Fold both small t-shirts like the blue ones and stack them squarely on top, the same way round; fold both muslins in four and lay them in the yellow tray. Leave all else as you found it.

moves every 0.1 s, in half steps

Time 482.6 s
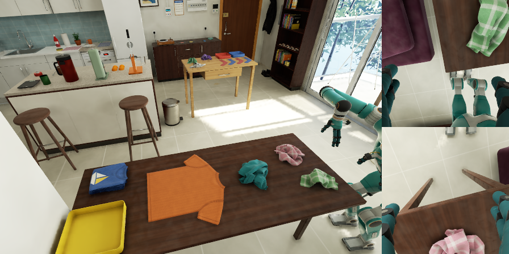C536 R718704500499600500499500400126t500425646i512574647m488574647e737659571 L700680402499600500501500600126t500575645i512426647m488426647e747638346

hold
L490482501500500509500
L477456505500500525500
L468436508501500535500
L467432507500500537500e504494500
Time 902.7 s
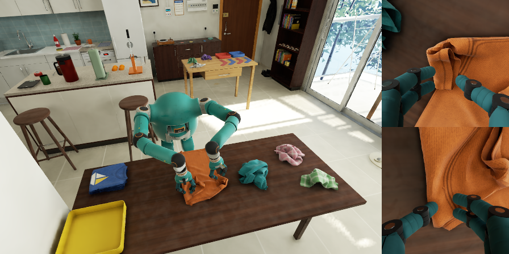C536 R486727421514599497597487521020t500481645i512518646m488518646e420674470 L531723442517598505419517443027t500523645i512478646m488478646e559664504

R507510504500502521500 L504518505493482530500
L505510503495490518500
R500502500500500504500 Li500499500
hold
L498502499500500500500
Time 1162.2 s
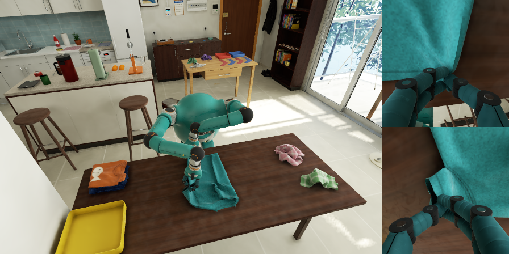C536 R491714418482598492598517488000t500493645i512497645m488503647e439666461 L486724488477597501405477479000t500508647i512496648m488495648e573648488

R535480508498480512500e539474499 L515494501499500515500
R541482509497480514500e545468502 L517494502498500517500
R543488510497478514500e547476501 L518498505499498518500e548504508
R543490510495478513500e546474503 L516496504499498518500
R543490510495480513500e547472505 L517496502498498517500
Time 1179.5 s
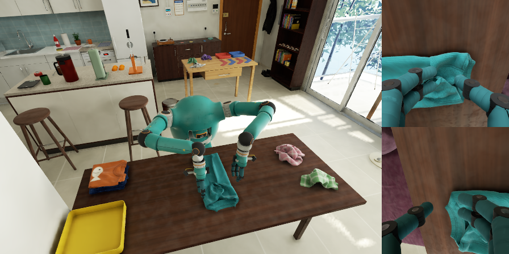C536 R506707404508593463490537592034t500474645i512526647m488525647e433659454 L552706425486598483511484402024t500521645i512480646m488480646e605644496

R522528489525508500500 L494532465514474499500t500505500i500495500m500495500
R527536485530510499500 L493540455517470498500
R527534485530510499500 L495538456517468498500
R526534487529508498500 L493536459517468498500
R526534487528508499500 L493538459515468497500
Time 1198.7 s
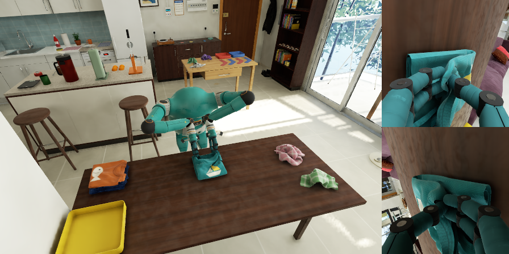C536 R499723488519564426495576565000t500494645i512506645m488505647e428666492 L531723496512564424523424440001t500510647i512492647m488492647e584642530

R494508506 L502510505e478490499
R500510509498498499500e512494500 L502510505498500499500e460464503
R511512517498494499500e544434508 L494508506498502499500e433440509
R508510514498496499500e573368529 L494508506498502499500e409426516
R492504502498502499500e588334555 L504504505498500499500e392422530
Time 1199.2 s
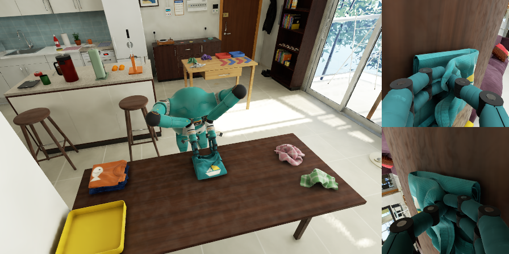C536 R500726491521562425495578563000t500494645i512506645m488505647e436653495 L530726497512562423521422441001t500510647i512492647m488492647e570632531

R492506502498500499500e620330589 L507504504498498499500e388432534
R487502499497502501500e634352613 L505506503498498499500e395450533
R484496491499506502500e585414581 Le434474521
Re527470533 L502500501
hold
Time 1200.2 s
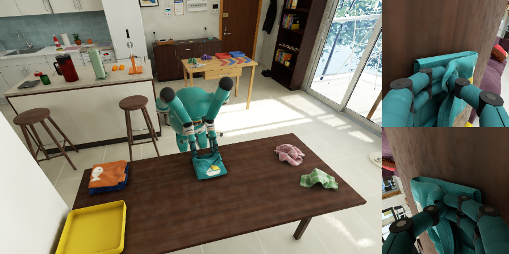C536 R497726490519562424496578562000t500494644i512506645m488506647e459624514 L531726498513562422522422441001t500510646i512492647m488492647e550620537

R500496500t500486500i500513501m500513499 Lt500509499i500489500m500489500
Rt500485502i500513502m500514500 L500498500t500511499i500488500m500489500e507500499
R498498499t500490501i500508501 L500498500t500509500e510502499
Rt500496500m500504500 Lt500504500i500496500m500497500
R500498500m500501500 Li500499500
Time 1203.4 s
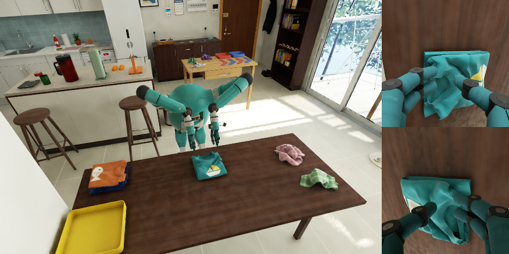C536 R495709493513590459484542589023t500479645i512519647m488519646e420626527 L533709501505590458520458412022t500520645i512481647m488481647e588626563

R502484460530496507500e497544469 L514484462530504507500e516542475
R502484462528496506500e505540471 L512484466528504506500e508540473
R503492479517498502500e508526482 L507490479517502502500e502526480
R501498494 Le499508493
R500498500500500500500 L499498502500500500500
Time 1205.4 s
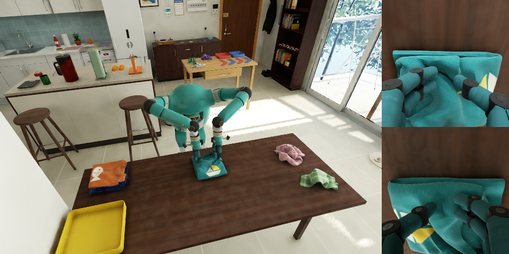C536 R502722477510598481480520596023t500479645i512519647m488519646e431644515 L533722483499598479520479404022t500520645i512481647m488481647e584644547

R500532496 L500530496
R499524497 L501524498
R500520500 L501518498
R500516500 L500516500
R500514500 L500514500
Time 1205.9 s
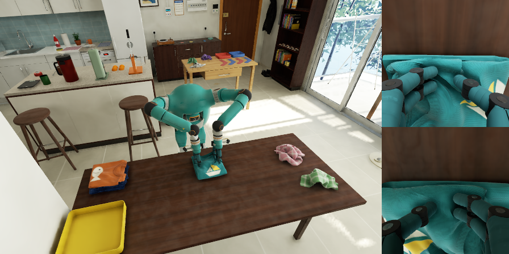C536 R502728476510598481480520596023t500479645i512519647m488519646e431647514 L533728483499598478520479404022t500520645i512481647m488481647e583647546

R500508500 L500508500
L500504500
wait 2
Li500499500
hold
R499504502m500501501 L500502500e499496502
R499506502 L499506502e497496501
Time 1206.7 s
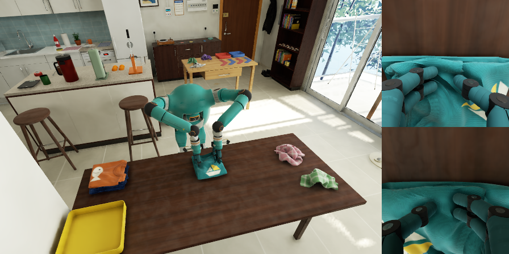C536 R502729476510598481480520596022t500479645i512519646m488519646e431647514 L533729483499598479520479404022t500520645i512481646m488481646e583647546

R499504506 L498508508e499496502
R497504514 L497506514
R496504520 L497504519m500499501
R496502520i500503501e500488504 L497502521
R495502525m500503501 L496502528i500496502m500497502
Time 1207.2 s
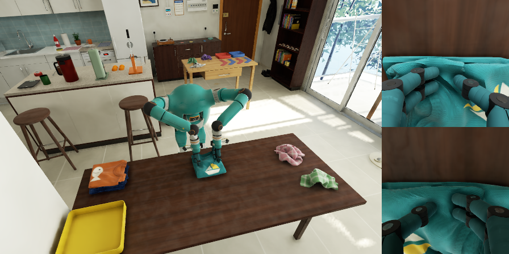C536 R502729480510598481480520596021t500479645i512517646m488517646e430646514 L532730486499598478520479404020t500520645i512483646m488483646e584645547

R494502536 L494504536
R490502543i500504501 L491504541i500495502
R491502545m500504501 L491504545m500496501
R492502544 L491504545i500494502
R492504544i500504502m500504501e493484508 L491504545m500495501
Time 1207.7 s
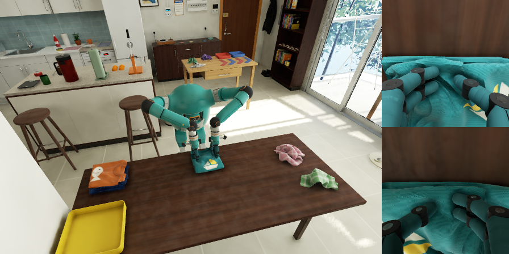C536 R499729491510598481480521596022t500479645i512518646m488518647e427643516 L530730497499598478520479404020t500520645i512483646m488483647e586642550

R492504544 L492504544i500494502
R491502545 L491504545i500494502
R491504545i500505501 L491504545i500494502m500496501
R492502544 L492504544
R492502539m500504501 L495504538i500494502m500496501e500486509
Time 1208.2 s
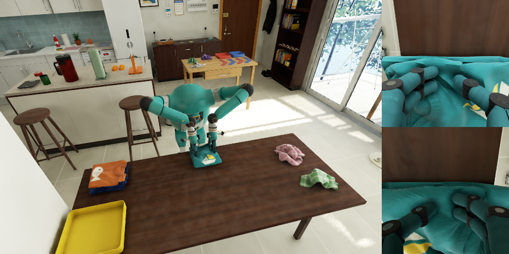C536 R497729502510598481480521596022t500479645i512518647m488519647e425639518 L527730508499598478520479404021t500520645i512482647m488481647e588639552

R494504528 L495504529
R496504520 L495504522i500493501
R498502517e502490505 L497504519m500496501
R497502514 L499504513
hold
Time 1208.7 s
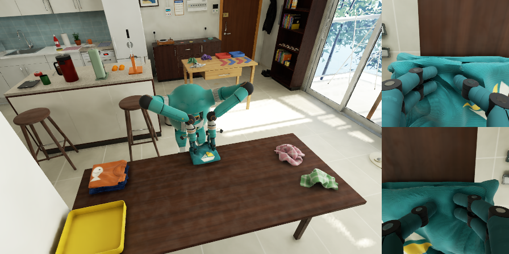C536 R496729508509598481480521596023t500479645i512519646m488520647e425637519 L526730514499598478520479404022t500520645i512480646m488480647e587637554

Rm500502500
Ri500502500m500501500
Rt500503499i500498499m500497499 L499504502
Rt500506498i500495498m500494498 Li500496502
Rt500507498i500495499m500494498 Lm500498500
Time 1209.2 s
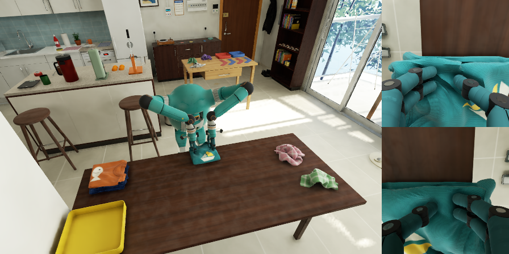C536 R496729508509598481480520596019t500482644i512517645m488518646e424637519 L526730514499598479520479404023t500520645i512480646m488480647e587637554

hold
Rt500502500m500498500
Rt500499501i500500501 Lm500498501
Rt500498501m500501501
Li500496501
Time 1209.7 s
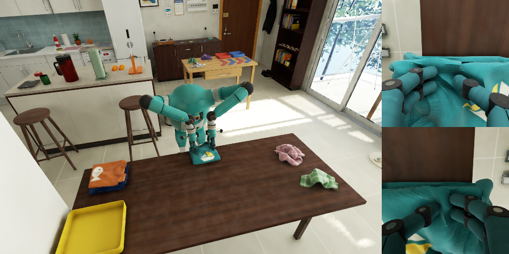C536 R496729508509598481480520596013t500485644i512514645m488514645e425637519 L526730514499598479520479404022t500520645i512480647m488480646e587637554

hold
Rt500498501i500501501m500501501
Lm500499501
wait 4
R500496500 L500496500t500501500i500495501m500497500
R500488500t500498500i500502500m500502500 L500488500
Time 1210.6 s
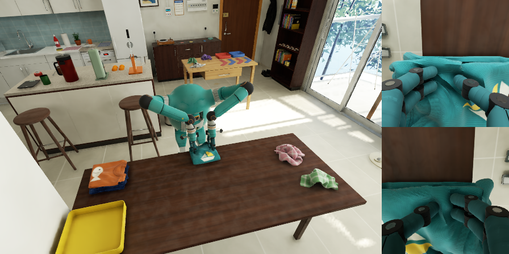C536 R496729508509598481480520596015t500483645i512515646m488515646e424637519 L526729514499598479520479404022t500520645i512480647m488481647e588637554

R500482500t500497501i500504501m500504501 L500482500
R501480498498500499500t500496500i500505500m500505500 L500478500m500499500
R503470499489500499500e493492505 L499470497490500497500i500501500m500501500e506490510
R503460499482500499500i500502500m500502500e490492506 L498460495481500494500i500503499e508492511
R504456497479500497500e488494505 L497454496479500493500e509494509
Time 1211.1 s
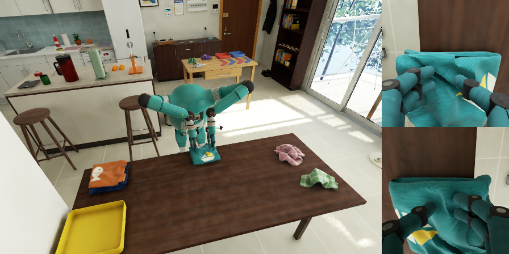C536 R496722508510596474480527594024t500479645i512520646m488520646e422635521 L526722514501596472519472406025t500521645i512477647m488479647e589635556

R504458497479500497500e491498504 L497458496479498493500e508498507
R503474499485500499500e495498502 L499474497
L501492498496500500500i500501500
R501500498
hold
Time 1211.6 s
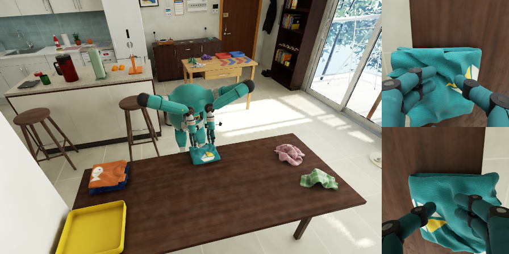C536 R497716507511593464481538591024t500479645i512520647m488520646e421635521 L526716513504593463519463409024t500521645i512480647m488479647e590634557

hold
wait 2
B497500500
B487500500
B472500500
B457500500
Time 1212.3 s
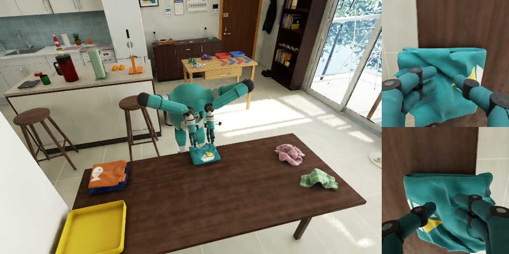C536 R496717511511593465481537591024t500479645i512520647m488520646e420635527 L525717518504593463519463409024t500521645i512480647m488480647e589635563

L498494508498500499500 B447501500
B443501500
B445500501
L501502498 B453500501
B465500500
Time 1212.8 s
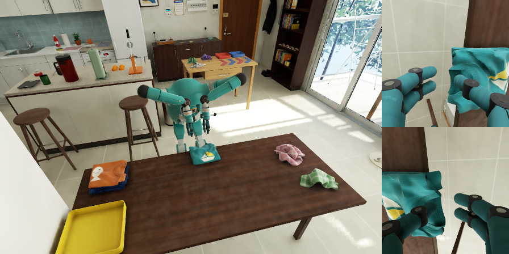C536 R490716541511593464481538591024t500479645i512520647m488520646e414635554 L519715547504592462519462409024t500521645i512480647m488480647e583634591

B480500500
hold
hold
hold
hold
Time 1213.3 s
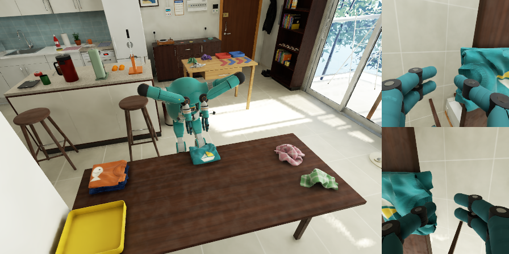C536 R489716545511593464481537591024t500479645i512520647m488520646e413635559 L519716551504593463519463409024t500521645i512480647m488480647e582634595

hold
hold
hold
R501516494488500498500t500496500i500504500m500504500 L501516494488500498500t500504500i500497500m500497500
R501532489475500495500t500488500i500513500m500513500 L501532489474500493500t500512500i500488500m500489500
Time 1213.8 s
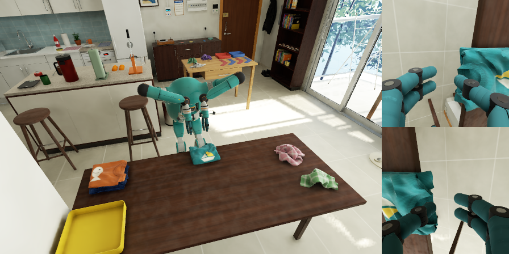C536 R489717544512591461481541589026t500478645i512520647m488520646e414635559 L519717551505591459519459411025t500521645i512480647m488479647e582635595

R501538489469500494500t500480500i500521500m500521500 L501540487470500493500t500520500i500480500m500480500
R502538488469500494500t500475500i500526500m500526500 L499538486469500494500t500525500i500475500m500475500
R504538489469500494500t500475500i500526500m500526500 L499538486469500494500t500526500i500474500m500473500
R502538488469500494500 L501538487470500493500e467530464
R501540489467500493500 L502538488467500493500e459536462
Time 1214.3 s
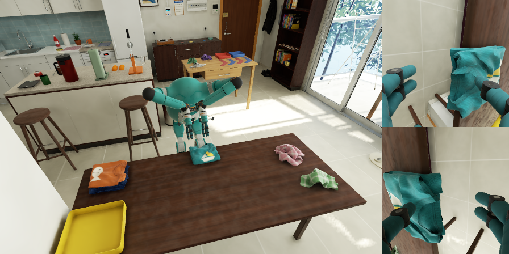C536 R490727540516576437484565574089t500447645i512553647m488553647e423642554 L519727547510576436516435426088t500553646i512448647m488448647e575641587

R502542492464500491500t500496500 L501540489464500491500m500496499
R504542493463498493500 L501542489464500491500
R504538493465498492500e562558484 L500538491465502492500
R502524496478500495500 L500524496477502496500i500499500
hold
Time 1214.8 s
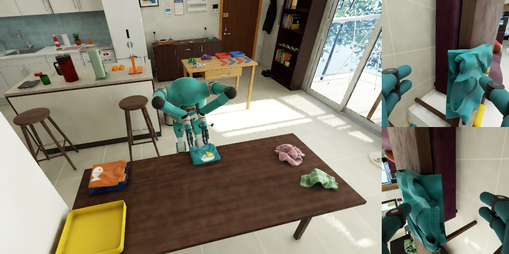C536 R491736538521554418489584552096t500443645i512556647m488556647e437655549 L519736544514554417511416447095t500557646i512445647m488444647e565655576

hold
hold
R504498480 L503498481
R508498461 L507498463
R509498455 L509498455e510490508
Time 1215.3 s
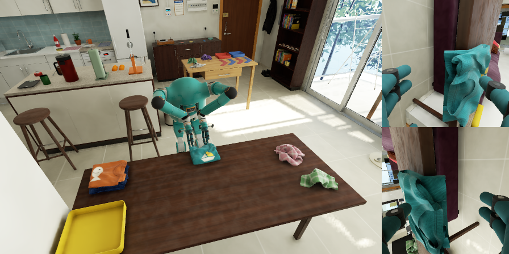C536 R491736534520553418489585552096t500443645i512556647m488556647e435655549 L520736540514553416511415448096t500557646i512444647m488444647e567655577

R511498456 L509498455e508490507
R509498459 L507498458e509496505
R507500463 L509500464e507500504
R506502464 L508500465e507498504
R505500466 L508500465e507496504
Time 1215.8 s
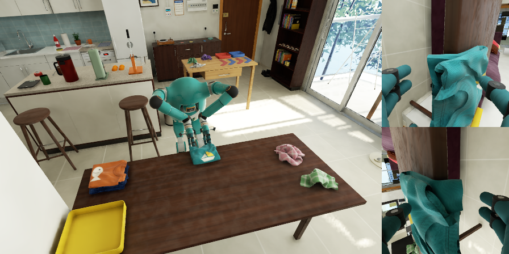C536 R494736523520553418489585552096t500443645i512556647m488556647e432654549 L522736529514553416511415448096t500557646i512444647m488444647e569653578

R505498466 L508500465
R507498467 L506500469
R504500480 L503500481
hold
hold
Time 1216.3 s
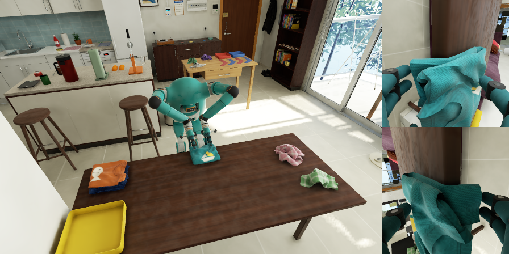C536 R495736517521553418489585552096t500443645i512556647m488556647e431654549 L523736523514553416511415448096t500557646i512444647m488444647e570654579

L500500500
Rt500507500i500497500m500496500 Lt500496500i500503500m500504500
Rt500508500i500496500m500495500 Lt500495500i500504500m500505500
Ri500496500 Lm500505500
Rt500502500i500496500m500495500 Lt500497500i500504500m500505500
Ri500496500m500495500 Li500504500m500505500
Ri500496500m500495500 Lt500498500i500504500m500505500
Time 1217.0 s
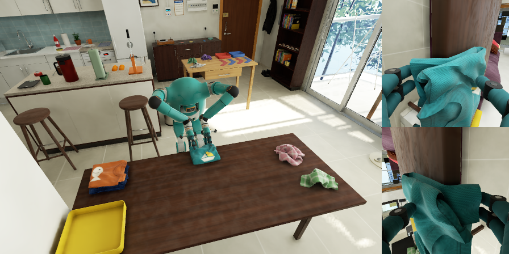C536 R495736517521553418489585552083t500450646i512550647m488549647e431654549 L523736523514553416511415448084t500552645i512450647m488451646e570654579

Rt500502500i500496500m500495500 Lt500498500i500504500m500505500
Rt500503500i500496500m500495500 Lt500497500i500504500m500505500
Rt500503500i500495500m500495500 Lt500497500i500504500m500505500
Rt500503500i500495500m500495500 Lt500496500i500505500m500505500
Rt500503500i500495500m500495500 Li500505500m500505500
Rt500503500i500495500m500495500 Lt500497500i500505500m500505500
Rt500503500i500495500m500495500 Lt500497500i500505500m500505500
Rt500505500i500495500m500495500 Lt500496500i500505500m500505500
Rt500505500i500495500m500495500 Lt500495500i500505500m500505500
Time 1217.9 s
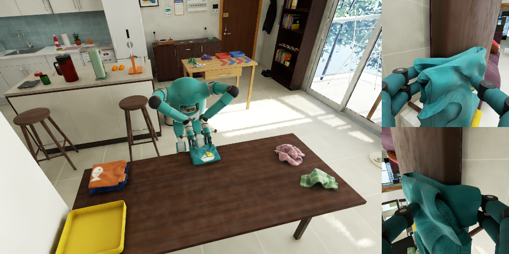C536 R495736517521553418489585552065t500456645i512539647m488537647e431654549 L523736523514553416511415448066t500544645i512461647m488463646e570654579

Rt500505500i500495500m500495500 Lt500495500i500505500m500505500
Rt500505500i500495500m500495500 Lt500495500i500505500m500505500
Rt500505500i500495500m500495500 Lt500495500i500505500m500505500
Rt500505500i500495500m500495500 Lt500495500i500505500m500505500
Rt500505500i500495500m500495500 Lt500495500i500505500m500505500
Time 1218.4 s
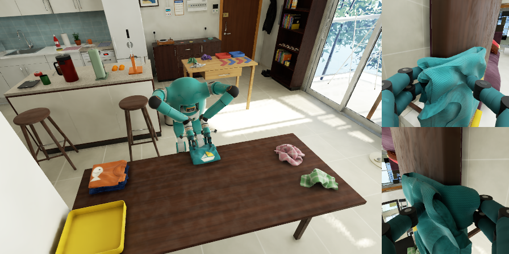C536 R495736517521553418489585552051t500464646i512533647m488530647e431654549 L523736523514553416511415448052t500537645i512467647m488470647e570654579

Rt500505500i500495500m500495500 Lt500495500i500506500m500505500
Rt500505500i500494500m500495500 Lt500495500i500506500m500505500
Rt500505500i500494500m500495500 Lt500495500i500506500m500505500
Rt500505500i500494500m500494500 Lt500495500i500506500m500505500
R501498498t500505500i500494500m500494500 Lt500495500i500506500m500505500
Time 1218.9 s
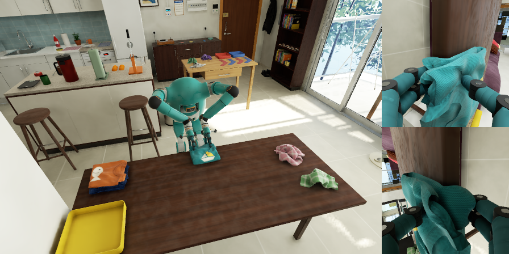C536 R495736517521553418489585552039t500471646i512526647m488526647e431654549 L523736523514553416511415448038t500530646i512475647m488476647e570654579

Rt500505500i500494500m500494500 Lt500495500i500506500m500505500
Rt500505500i500493499m500493499 Lt500495500i500506500m500505500
Rt500505500i500493499m500492499 Lt500495500i500507499m500505500
Rt500506500i500493499m500492499 Lt500495500i500507499m500506500
Rt500506500m500497499 Lt500495500i500507499m500506500
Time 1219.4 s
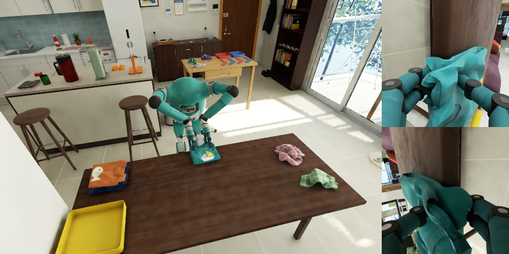C536 R495736518521554418489584553029t500477646i512522647m488523648e431654549 L523736523513553417511415448026t500524646i512480647m488481647e570654579

Rt500506500i500498500 Lt500494500m500506500
Rt500507499 Lt500494499i500507499m500507499
Rt500507499i500498499 Lt500493499m500508499
Rt500507499 Lt500498499i500504499m500503499
Rt500505498i500495498m500495498 Lt500493498i500505498m500506498
Rt500509496i500491497m500491497 Lt500488496i500509497m500510496
Rt500514494i500487497m500487497 Lt500484494i500512496m500513495
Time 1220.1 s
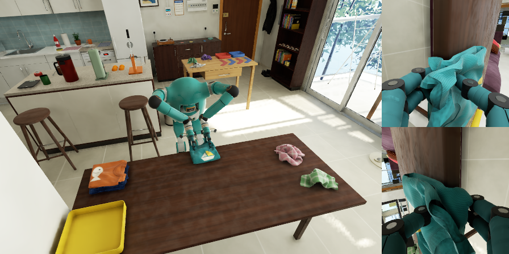C536 R495735518521553418489584552023t500482646i512522646m488522646e431654549 L523736524513553417511415448018t500519646i512484647m488485647e570653579

Rt500514494i500488497m500488497
hold
Lt500489496
Rt500509497m500495499
Rt500505498i500499500m500498500 L505504491
Rt500502500i500501501m500500501
R500506488
Rt500503499i500500501 L503504490
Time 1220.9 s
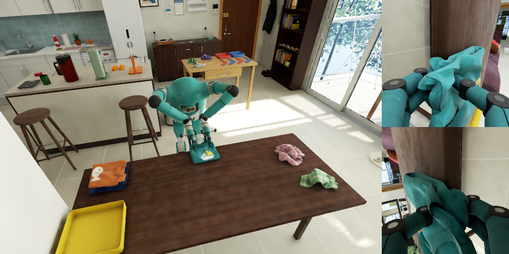C536 R495735518521553418489585552014t500486645i512516645m488517646e431653549 L523735524513553416511415448011t500516644i512487646m488488645e570653579

Rt500505498i500498500m500497499
Rt500506498i500496500
R500504488t500506498m500496499
R499502490t500507498i500495499m500496499 L505502491
R500502491t500508497i500494499m500495499 L504500493
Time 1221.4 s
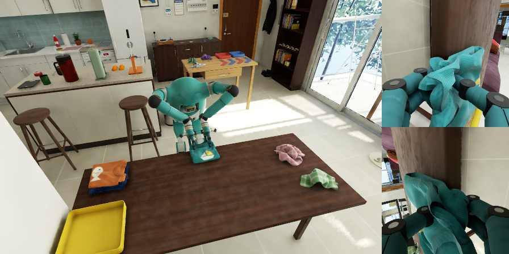C536 R495735518521553418489584552012t500487644i512516645m488516645e431653550 L523735524513553416511415448011t500515644i512487646m488488645e570653579

R500502491t500508497m500494499 L504498493
R500500491t500507497m500495499 L504498493
R499498493t500503499i500499500m500499500 L504498493
R499498493 L501498494
R499498493i500499500m500498500 L501498494
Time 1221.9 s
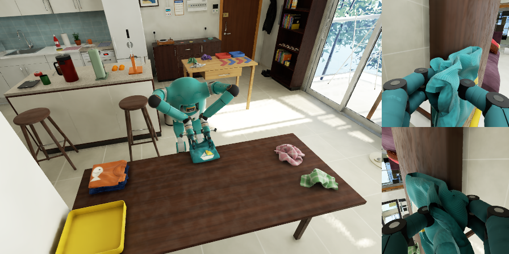C536 R495734518521554418489584552011t500488644i512516645m488516645e430652550 L523734524513553416511415448009t500515644i512488645m488488645e570652579

Rt500504499i500497500 L502498496
R500498496i500496499m500496499 L502496496
R500496496t500505498i500495499 L502496496m500509497
R500496496t500506498i500494499m500495499 L501496498
R499496497t500506497i500493498m500494498 L501496498
